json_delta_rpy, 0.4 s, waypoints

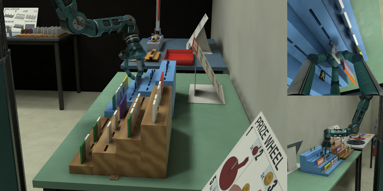R 464 110 113, 7 6 -100, -18 98 4, 11, tips 0 -14 153, 11 7 151, -12 7 153. Base. Camera 143 -1437 519, 21 93 -30, 97 -22 -1

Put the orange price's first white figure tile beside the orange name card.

{"arm": {"position": {"x": 0.1, "y": 0.1, "z": 5.6}, "rotation": {"roll": 0.0, "pitch": -0.1, "yaw": 0.0}, "grip": 0.17, "thumb": {"thumb_x": 0.0, "thumb_y": -10.2, "thumb_z": -0.1}, "index": {"index_x": 9.9, "index_y": 5.5, "index_z": 0.9}, "middle": {"middle_x": -9.7, "middle_y": 5.4, "middle_z": -0.2}}}
